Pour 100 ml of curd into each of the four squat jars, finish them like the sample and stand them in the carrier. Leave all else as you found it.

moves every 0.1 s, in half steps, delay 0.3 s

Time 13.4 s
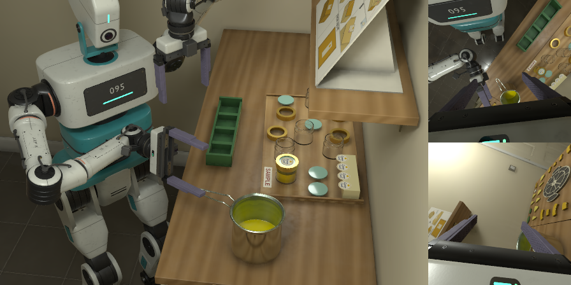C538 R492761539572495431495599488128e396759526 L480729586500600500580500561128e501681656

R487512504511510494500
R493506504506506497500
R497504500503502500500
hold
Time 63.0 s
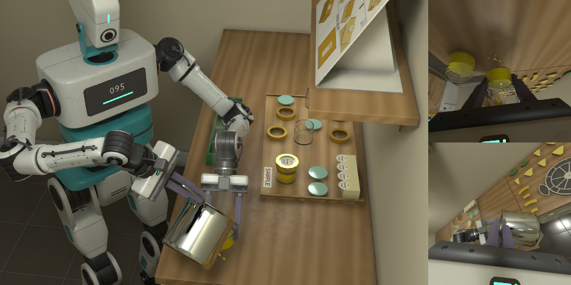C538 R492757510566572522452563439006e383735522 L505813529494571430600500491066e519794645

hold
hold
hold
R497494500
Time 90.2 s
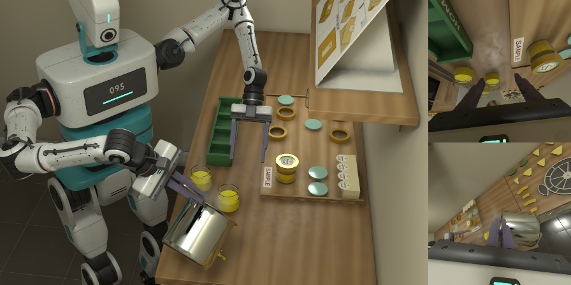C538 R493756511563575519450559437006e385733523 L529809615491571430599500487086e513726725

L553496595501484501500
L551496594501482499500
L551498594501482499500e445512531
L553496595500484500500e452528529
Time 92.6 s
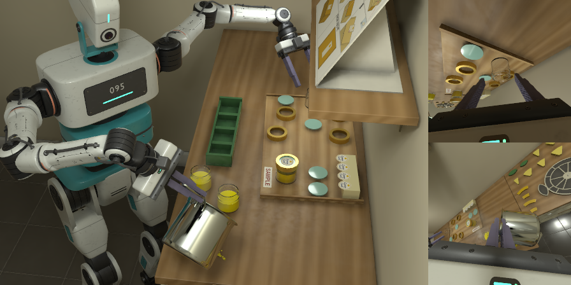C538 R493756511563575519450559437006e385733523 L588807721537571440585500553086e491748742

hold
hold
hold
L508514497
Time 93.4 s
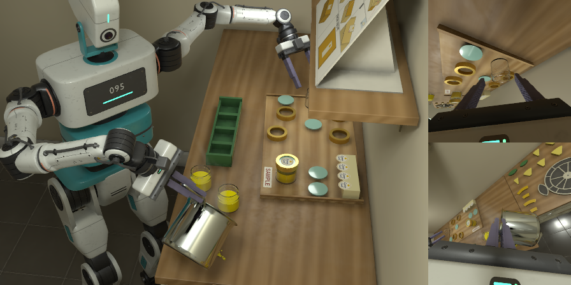C538 R493756511563575519450559437006e385733523 L590810719537571440585500553086e493749742

L517538480
L515532481
L510526484e507522493
L506514491
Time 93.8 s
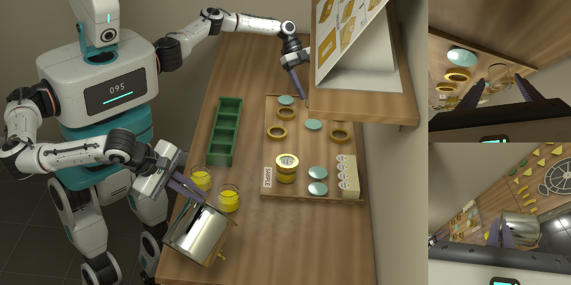C538 R493756511563575519450559437006e385733523 L594820714537571440585500553086e498754739

L501504499
hold
L500500500500500500472
hold
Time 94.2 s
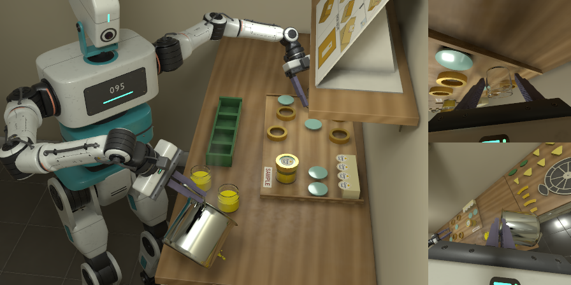C538 R493756511563575519450559437006e385733523 L596824712537571440585500553086e499757738

hold
L499498501
hold
hold
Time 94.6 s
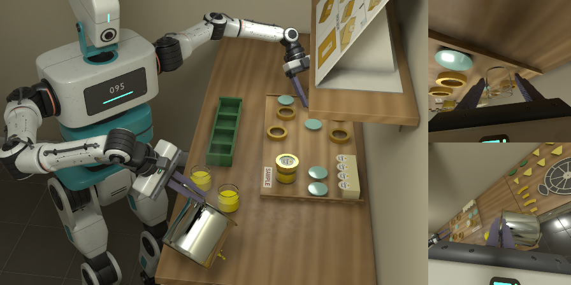C538 R493756511563575519450559437006e385733523 L596824712537571440585500553086e499757738

hold
hold
L499482499500500500490
L494464492
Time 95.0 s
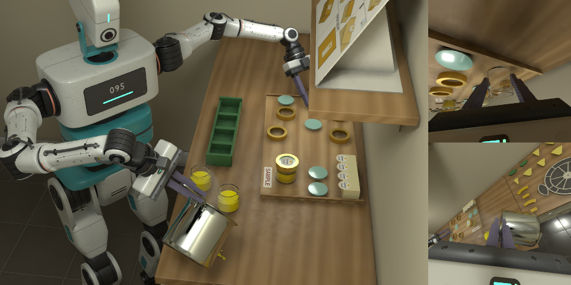C538 R493756511563575519450559437006e385733523 L596824712537571440585500553065e499757738

R497496500 L478462459500504500500
L463470426499508499500
L456476407499510499500
L454478403500512500500
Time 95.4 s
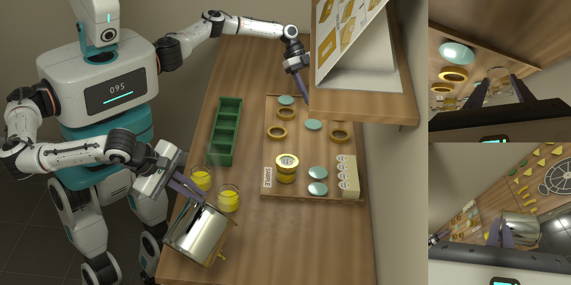C538 R493756511563575519450559437006e385733523 L594818708537571440585500552065e496754740

L452478403499512501500
L452480403497512500500
L452480403497512500500
L453480402499512501500
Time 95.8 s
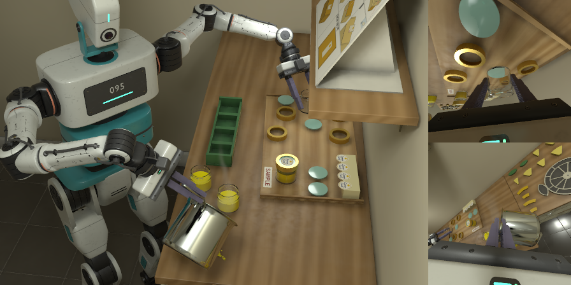C538 R493757511563575519450559437006e385733523 L584813687532571438589500545065e490749743

L454480403500512500500
L452480403500512500500
L452480403499510501500
L453480405497510500500
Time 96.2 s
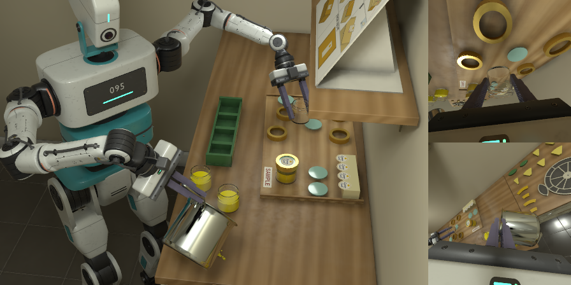C538 R493757511563575519450559437006e385734523 L572809662526571435593500537065e490745743

L453480405499512499500
L453480405500512500500
L453480405500510500500
L453482405497510500500
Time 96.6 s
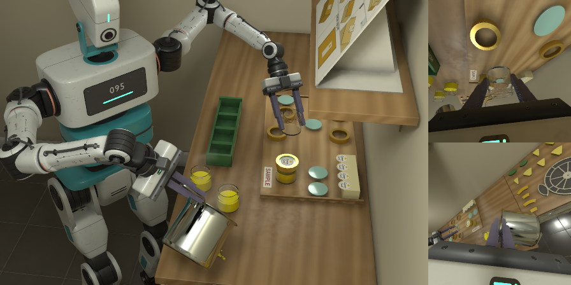C538 R493757511563575519450559437006e385734523 L563805644521571433595500530065e496741740

L452488403499512501500
L452494403500512500500
L453498402500510500500
L453498402497510500500
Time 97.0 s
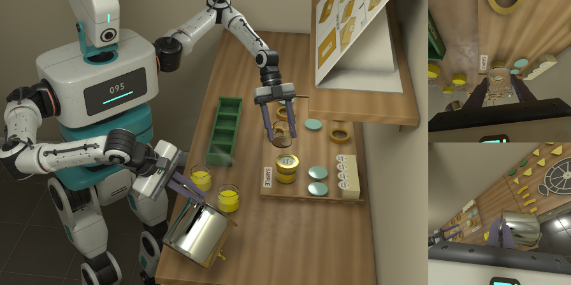C538 R493756511563575519450559437006e385733523 L553802622515571431598500522065e507739733

L453500405497510500500
L453502405500510500500
L452502403500510500500
L452504403500510500500
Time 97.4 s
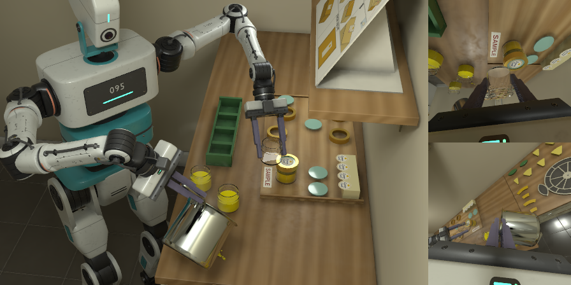C538 R493757511563575519450559437006e385733523 L542802600510571430599500514065e522744720

L453504405499510499500
L453504405497510500500
L453506405499512501500e531524402
L453512405500512500500e522524396
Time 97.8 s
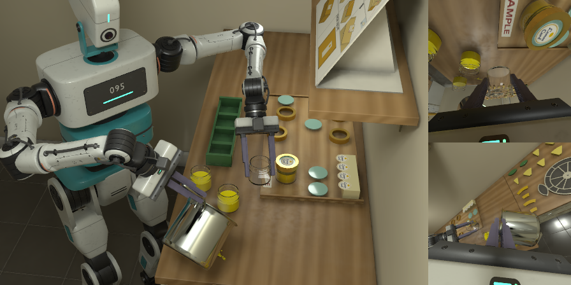C538 R493757511563575519450559437006e385733523 L532803578504571430600500506065e534753700

L453520407499510499500e512528398
L453530410499508499500
L457530412499510499500
L456530416500510500500
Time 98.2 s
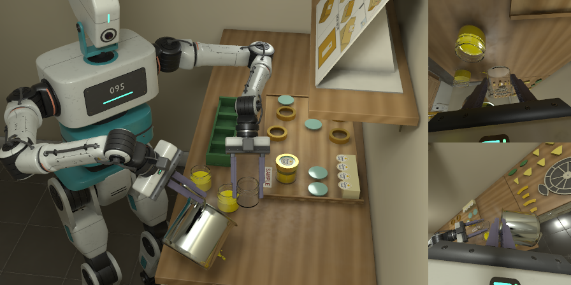C538 R493756511563575519450559437006e385733523 L521806556498571430600500497065e539759677

L456518427
L455504440
L462498453
L471498464
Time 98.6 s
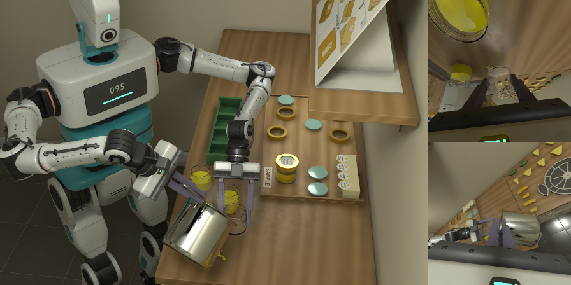C538 R493757511563575519450559437006e385734523 L510813536494571430600500491065e537765657

L484498482
hold
hold
hold
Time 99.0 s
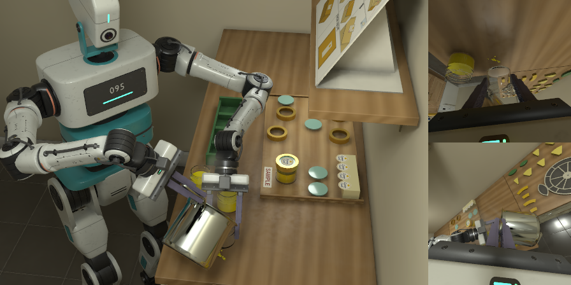C538 R493757511563575519450559437006e385734523 L505813529494571430600500492065e534766648

hold
hold
hold
hold
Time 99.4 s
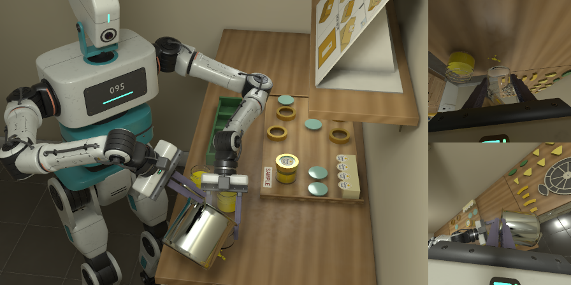C538 R493757511563575519450559437006e385734523 L505812529494571430600500492065e534766648

L500498500
R503492508494500503500
R513488521486500509500
R522484532482500513500
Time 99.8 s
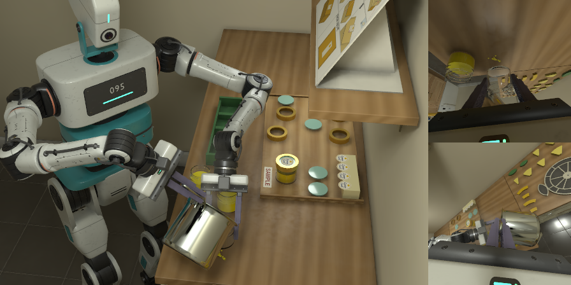C538 R493757511563575519450559437006e385734523 L505812529494571430600500492065e534766648

R523484534480500514500
R522486529479500513500e540456525
R520486528479500513500
R517486525483500512500
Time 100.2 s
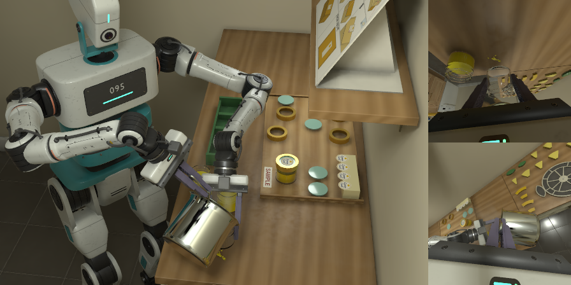C538 R497755517555583510445545430006e392727526 L505812529494571430600500492065e534766648

R512490520489500509500
R506492511492500506500
R504492507493498504500
R501494504493500504500
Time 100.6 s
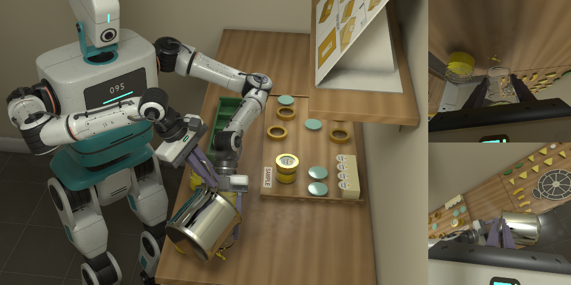C538 R501753522548588499441532426006e399721532 L505812529494571430600500492065e534766648

R499496504
R497494503
R499494501
R500494503496498501500
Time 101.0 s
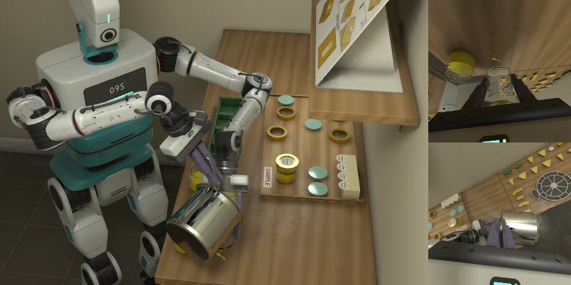C538 R502753523546589497440528425006e401720533 L505812529494571430600500492065e534766648

hold
R497494503497500503500
R497494503
R500494503496500501500
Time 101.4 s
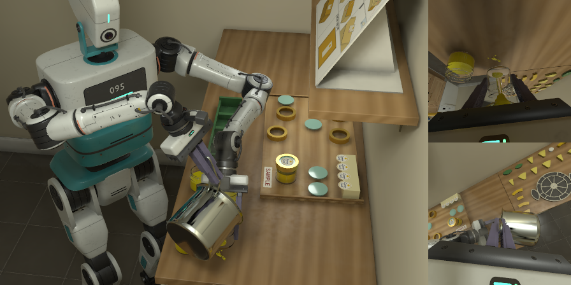C538 R503753524546589496441528424006e401719533 L505812529494571430600500492065e534766648

R500494503496500501500
hold
R499494501497500503500
hold
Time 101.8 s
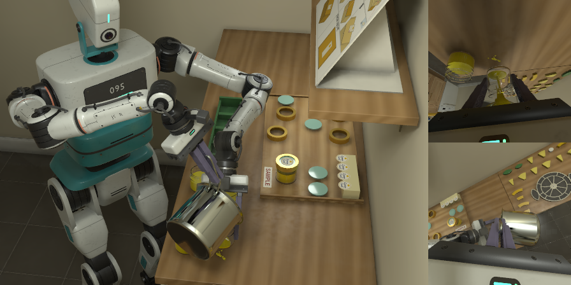C538 R503753524546589496441527424006e402719534 L505812529494571430600500492065e534766648

R500494503496500501500
R499494504496500501500
hold
R497496500
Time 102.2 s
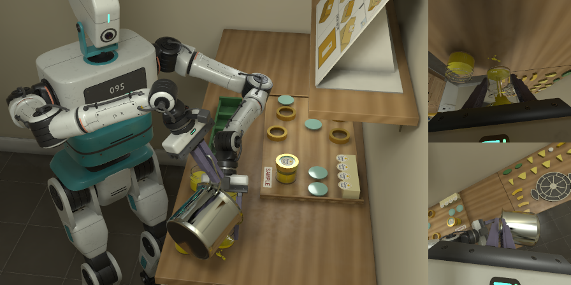C538 R503753524545589495441526424006e402719534 L505812529494571430600500492065e534766648

hold
hold
R499494501
R497494503497500503500
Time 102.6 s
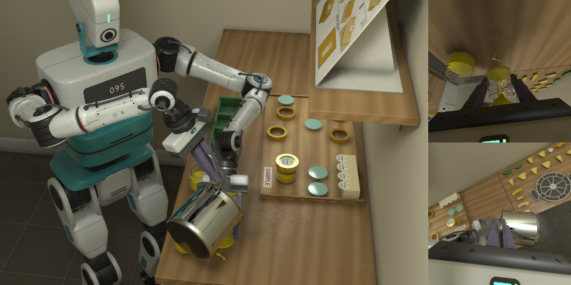C538 R503753524545589495441526424006e403719534 L505812529494571430600500492065e534766648

R499494504494500503500
R500494503
R500494503
R499494501497500503500
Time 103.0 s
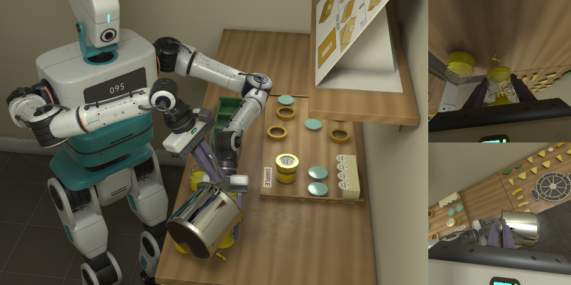C538 R503753525544589494440525424006e403719535 L505812529494571430600500492065e534766648

R500494503496500504500
hold
R499496504
R497496503496500501500
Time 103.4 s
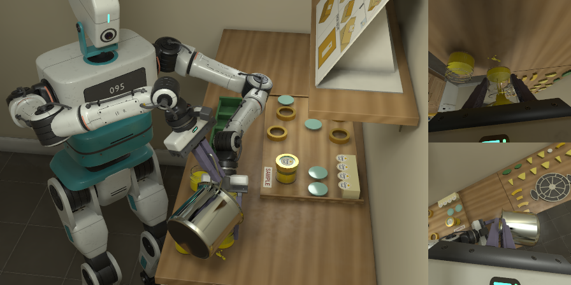C538 R504753525543590494440524424006e404718536 L505812529494571430600500492065e534766648

hold
hold
hold
R499494501497500503500
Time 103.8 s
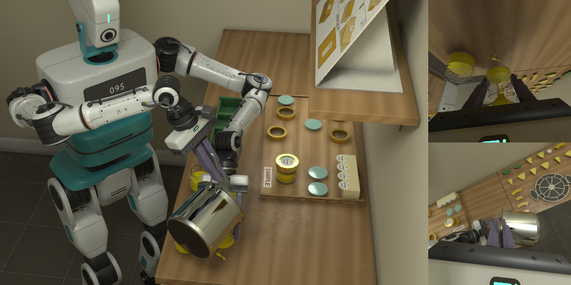C538 R504753526543590493440523423006e404718536 L505812529494571430600500492065e534766648

R500494503
hold
R499496501496500501500
R499496501
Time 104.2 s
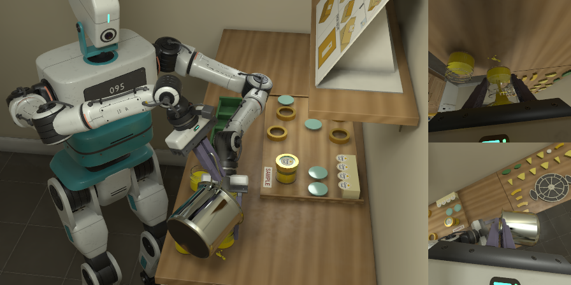C538 R504753526543590493440522423006e405718536 L505812529494571430600500492065e534766648

R497494503496500504500
R499494504
R500494503496500501500
hold
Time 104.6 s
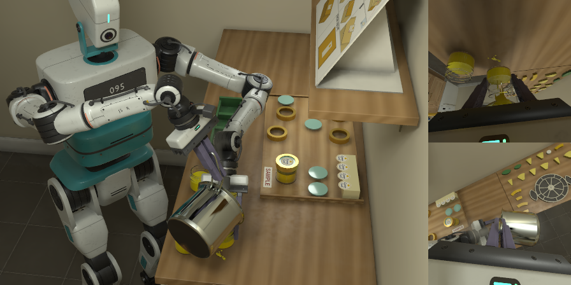C538 R504753526542590492440521423006e405717537 L505812529494571430600500492065e534766648

hold
hold
R497496503497500503500
R499496504
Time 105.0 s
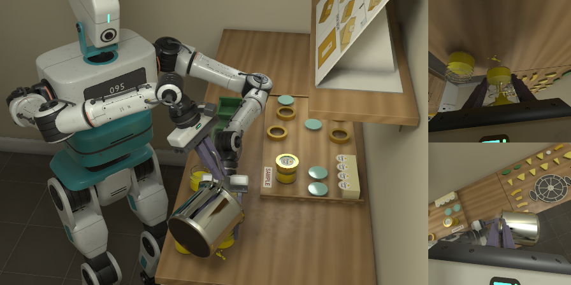C538 R505753526542590491440521423006e406717537 L505812529494571430600500492065e534766648

hold
R499494501496500501500
hold
hold
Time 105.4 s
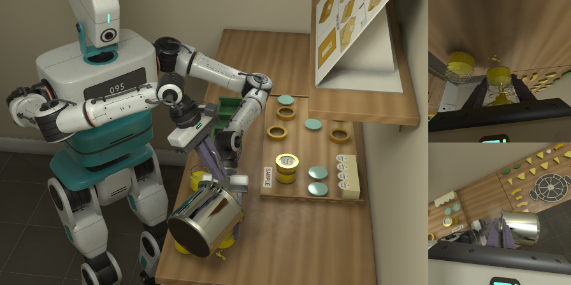C538 R505753527542590491440520423006e406717537 L505812529494571430600500492065e534766648

hold
hold
hold
hold
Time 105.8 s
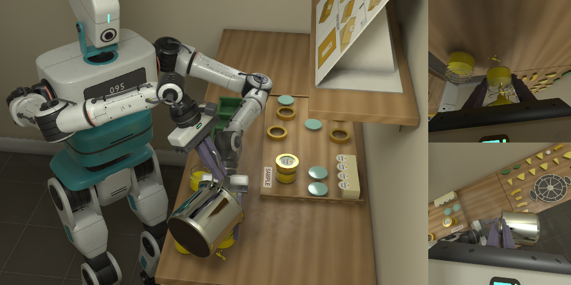C538 R505753527542590491440520423006e406717537 L505812529494571430600500492065e534766648

hold
R490496493503500497500
R483496483508500494500
R475498471514500488500
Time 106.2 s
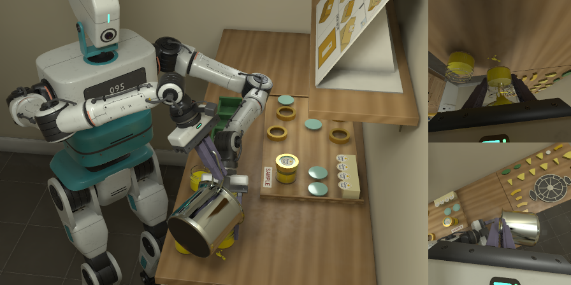C538 R505753527542590491440520423006e406717537 L505812529494571430600500492065e534766648

R473500468517500486500
R473504471518500487500e457524470
R477504475517500488500e467520477
R481502479513500490500e473516482
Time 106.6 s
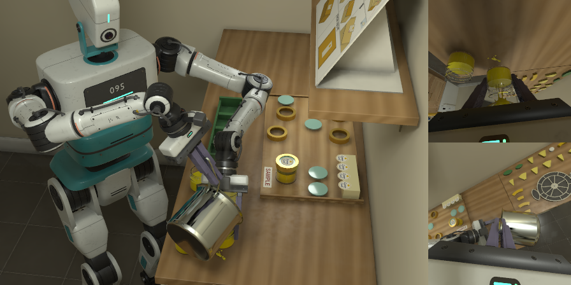C538 R501753521550586501442535426006e397723530 L505812529494571430600500491065e534766648

R484502485510500493500
R490498490507500496500
R493496496503500497500
hold
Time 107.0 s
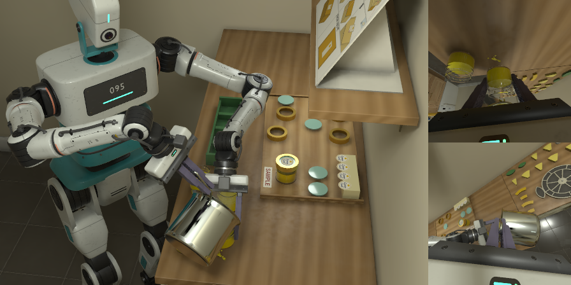C538 R497755516557581511446548431006e390728526 L505813529494571430600500491065e534767648

R497496500
hold
hold
hold
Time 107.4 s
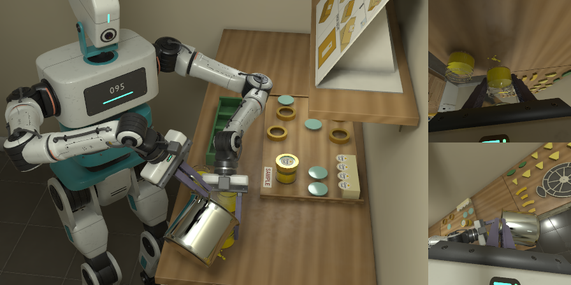C538 R496755515559580513447550432006e389729525 L505812529494571430600500492065e534766648

hold
hold
hold
hold
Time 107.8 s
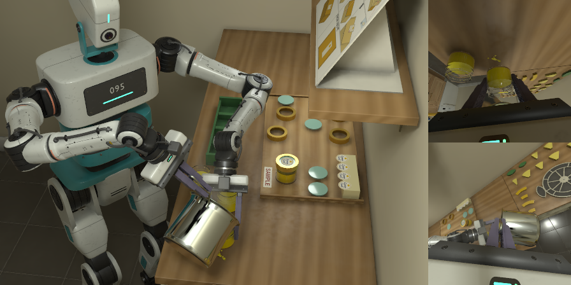C538 R496755515559580513447550432006e389729525 L505812529494571430600500492065e534766648

hold
hold
hold
hold
